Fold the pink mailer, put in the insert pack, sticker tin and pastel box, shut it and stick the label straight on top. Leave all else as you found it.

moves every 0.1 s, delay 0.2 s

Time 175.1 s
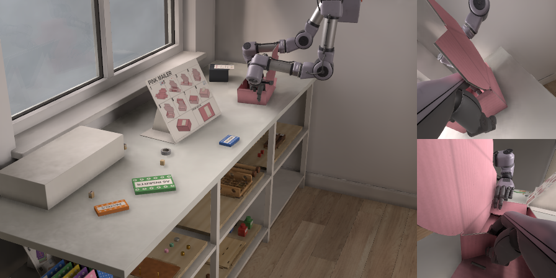C524 R582751981549584475475486404000t505546621i521551622m505559625r489548619l470554610e632686992 L570745928505597524480525405058t515476623i525403624m505402624r489459563l473462557e638693882

hold
L502517492493499500500
L502517492
L502518491
Rt511525486m500490495 L502518491492499500500
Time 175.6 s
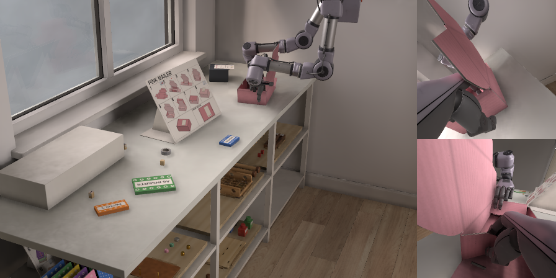C524 R582751981549584475475486404000t505546621i521550622m505559625r489548619l470554610e632686992 L570746928504597526479526406059t515476623i525403624m505402624r489459563l473462557e638693881

hold
hold
Rt511524488i498478486m500490496 L502517492492499499500
L502517493491499499500
R502501501 L502516493
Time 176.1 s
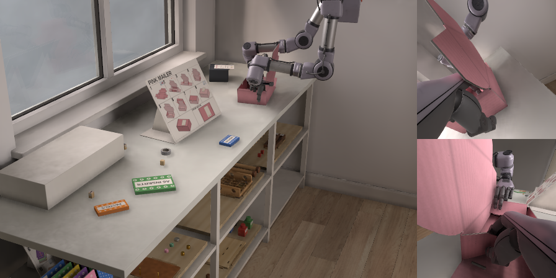C524 R582751981549584475475486404000t505546620i521550622m505559625r489548619l470554610e632686992 L570746928503597525479525406059t515476623i525402624m505401624r489459563l473462557e638694881

L502516493
L502516493
L502515493492499500500
L502514493
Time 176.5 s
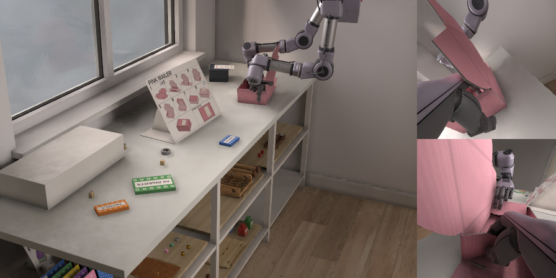C524 R582751981549584475475486404000t505545620i521550622m505558625r489548619l470554610e632686992 L570746928503597524479524405059t515476623i525402624m505401624r489459563l473462557e638694882

L502511493494499499500
Ri498477485m500491496 L502509492495499499500
L501506492496499499500
L501505492
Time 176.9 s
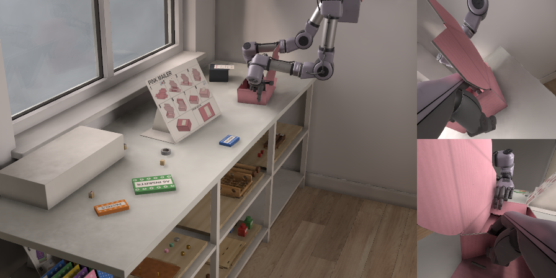C524 R582751981548584475475486404000t505545620i521550622m505558625r489548619l470554610e632686992 L570745928504597524480524405059t515476623i525403624m505401624r489459562l473462557e638694882

hold
hold
hold
hold
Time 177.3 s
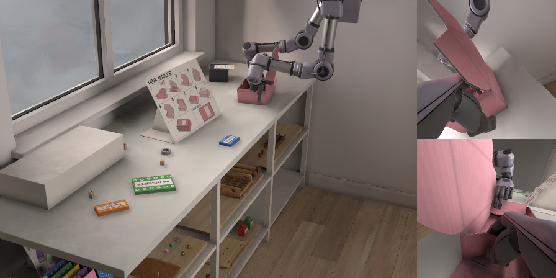C524 R582751981548584475475486404000t505545620i521551622m505558625r489548619l470554610e632686992 L570745927505597523480524405058t515476623i525404624m505402624r489459562l473462557e638694882

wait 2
L501510493
L501513494
L501515494
L501517494
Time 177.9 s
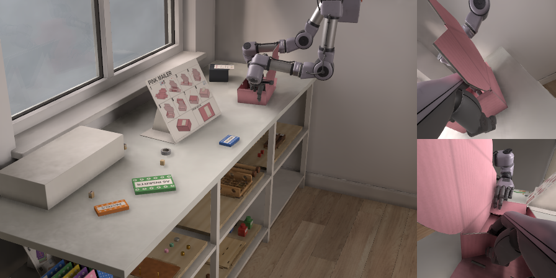C524 R582751981548584475475486404000t505545620i521551622m505558625r489548619l470554610e632686992 L570745928505597524480524405058t515476623i525404624m505402624r489459562l473462557e638693882

hold
L502517493
Rt510523489m500492497 L502517493493499500500
L501518492
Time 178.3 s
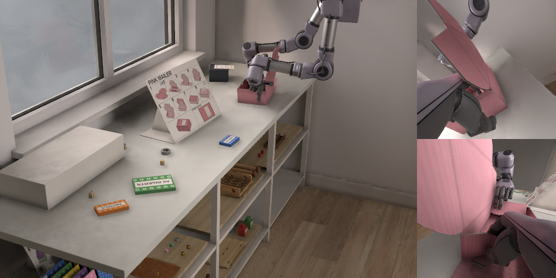C524 R582751981548584475475486404000t505545620i521550622m505558625r489548619l470554610e632686992 L570746928504597526479526406057t515476623i525404624m505403624r489459562l473462557e638693881

hold
L501518492492499499500
hold
hold
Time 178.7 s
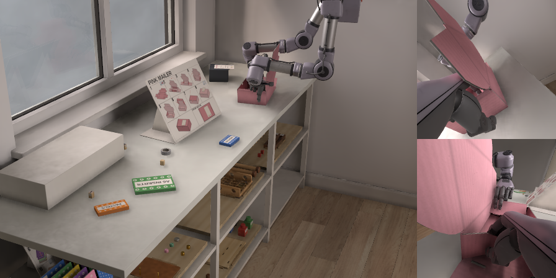C524 R582751981548584475475486404000t505545621i521550622m505558626r489548619l470554610e632686992 L570746928503597525479525406058t515476623i525403624m505402624r489459563l473462557e638693881

L502517493492499499500
L502517493491499499500
L502516494
L502516494
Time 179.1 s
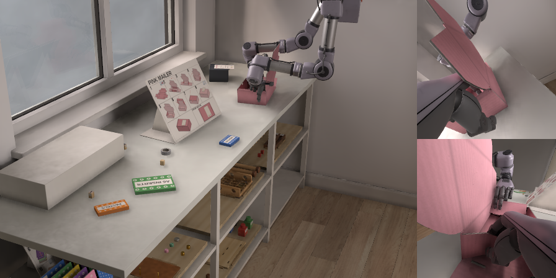C524 R582751981548584475475486404000t505545621i521550622m505558626r489548619l470554610e632686992 L570746928503597524479524405058t515476623i525403624m505402624r489459562l473462557e638694882

L502515494
hold
L502513493
L502510493495499499500
L502508493496499499500
Rr500501501 L501505492496499499500
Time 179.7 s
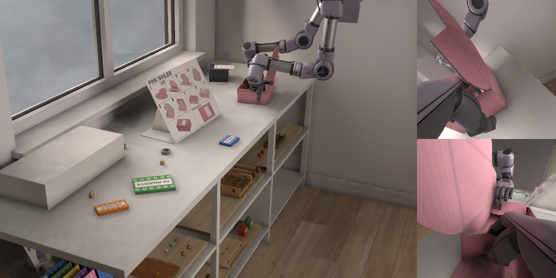C524 R582751981548584475475486404000t505545621i521551622m505558626r489548619l470554610e632686992 L570745928504597524479524405058t515476623i525403624m505402624r489459562l473462557e638694882

hold
L501506493496500500500
Rr500502501
hold
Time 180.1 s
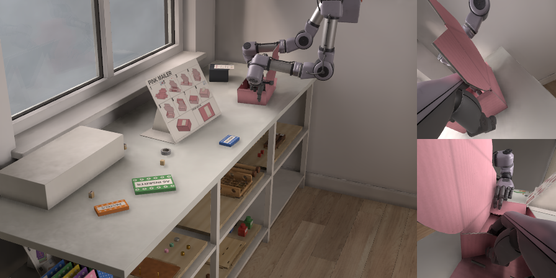C524 R582751981548584475475486404000t505545621i521551622m505558626r489548619l470554610e632686992 L570745927504597523480524405058t515476623i525404624m505402624r489459562l473462557e638694882

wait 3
L501509493
L501512494
L501515494
L501517494
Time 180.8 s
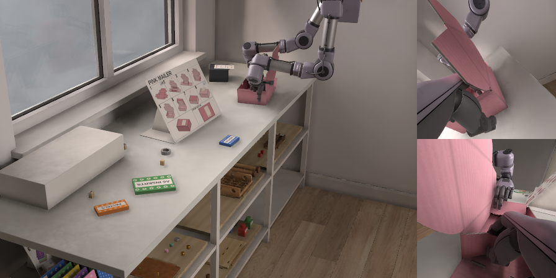C524 R582751981548584475475486404000t505545621i521551622m505558626r489548619l470554610e632686992 L570745928504597524480524405058t515476623i525404624m505403624r489459562l473462557e638693882

hold
L502517493
L502517492493499499500
L501518492
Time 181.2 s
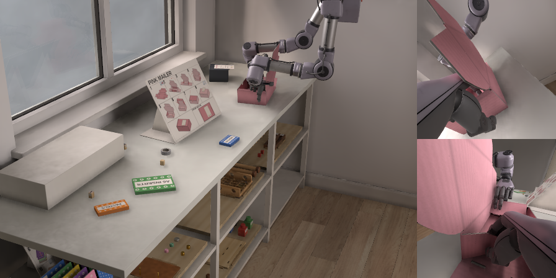C524 R582751981548584475475486404000t505545621i521550622m505558626r489548619l470554610e632686992 L570746928503597526479526406057t515476623i525404624m505403624r489459562l473462557e638693881

L501518492
L501518491492499499500
L502518492
hold
L502517493
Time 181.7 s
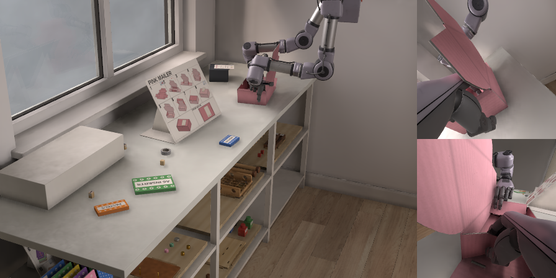C524 R582751981548584475475486404000t505545621i521551622m505558626r489548619l470554610e632686992 L570746928503597525479525405058t515476623i525403624m505402624r489459563l473462557e638693882

L502517493492499499500
L502516494
L502516494492499499500
L502515494
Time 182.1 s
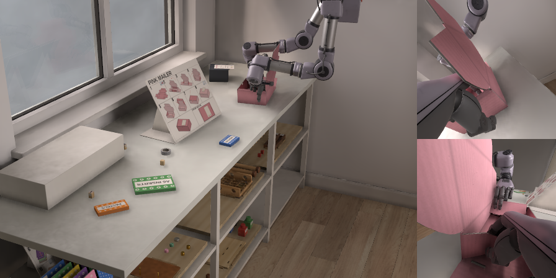C524 R582751981548584475475486404000t505545621i521551622m505558626r489548619l470554610e632686992 L570746928503597524479524405058t515476623i525403624m505402624r489459562l473462557e638694882

Rm500493497r500502502
L502512493
Rr500503502 L502510493495499498500
Rr500506502 L501508493496499498500
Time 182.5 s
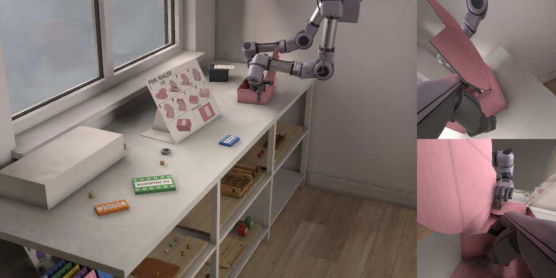C524 R582751981548584475475486404000t505545621i521551622m505558626r489548620l470554610e632686992 L570746928503597523479523405058t515476623i525403624m505402624r489459562l473462557e638694883

L501505492
L501505492496500500500
Rr500503501
L501506493
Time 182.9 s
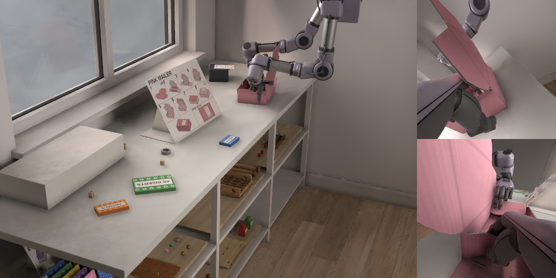C524 R582751981548584475475486404000t505546620i521551622m505558626r489549620l470554610e632686992 L570745927504597523480524405058t515476623i525404624m505402624r489459562l473462557e638694882

hold
hold
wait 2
L501509493
L501512494
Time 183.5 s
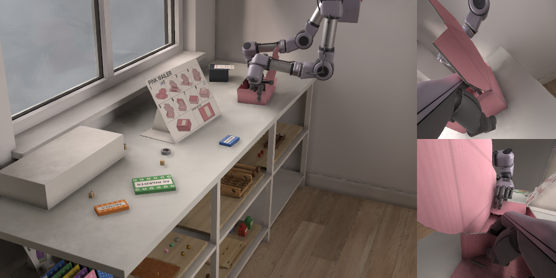C524 R582751981548584475475486404000t505546620i521551622m505558626r489548619l470554610e632686992 L570745928504597523480523405058t515476623i525404624m505403624r489459562l473462557e638694882

L501515494
Rm500493497r500502501 L501516494
L502517493
L502517493
